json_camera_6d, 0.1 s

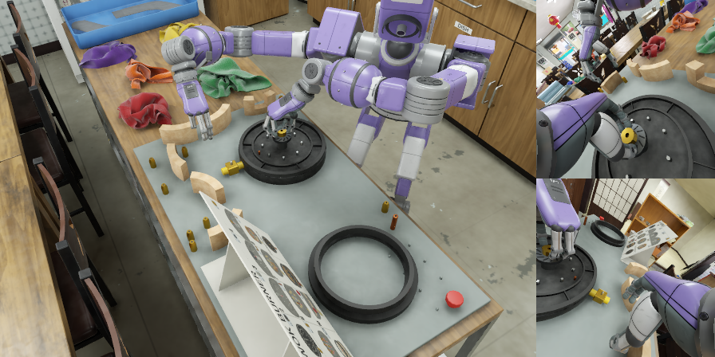R -186 -149 1285, 4 68 73, 33 68 -66, 68, tips 15 5 124, 24 88 126, 6 88 125, -10 40 66. L 41 -143 1317, 6 68 73, 99 -15 5, 30, tips 15 -24 125, 24 -69 125, 6 -69 125, -10 -40 66. Base. Camera 967, -4 -69 -73
{"right": {"position": [-0.186, -0.149, 1.285], "rotation": [0.941, -0.273, 0.198, 0.334, 0.677, -0.655], "gripper": 0.068, "thumb": [0.015, 0.005, 0.124], "index": [0.024, 0.088, 0.126], "middle": [0.006, 0.088, 0.125], "ring": [-0.010, 0.040, 0.066]}, "left": {"position": [0.041, -0.143, 1.317], "rotation": [-0.146, -0.717, 0.682, 0.987, -0.149, 0.054], "gripper": 0.030, "thumb": [0.015, -0.024, 0.125], "index": [0.024, -0.069, 0.125], "middle": [0.006, -0.069, 0.125], "ring": [-0.010, -0.040, 0.066]}, "base": [0.000, 0.000, 0.000]}

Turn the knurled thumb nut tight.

{"right": {"position": [-0.187, -0.149, 1.286], "rotation": [0.941, -0.273, 0.198, 0.334, 0.677, -0.655], "gripper": 0.068, "thumb": [0.015, 0.006, 0.124], "index": [0.024, 0.088, 0.126], "middle": [0.006, 0.088, 0.125], "ring": [-0.010, 0.041, 0.065]}, "left": {"position": [0.040, -0.143, 1.317], "rotation": [-0.396, -0.653, 0.645, 0.916, -0.323, 0.237], "gripper": 0.018, "thumb": [0.015, -0.027, 0.125], "index": [0.024, -0.067, 0.125], "middle": [0.006, -0.068, 0.125], "ring": [-0.010, -0.040, 0.066]}, "base": [0.000, 0.000, 0.000]}
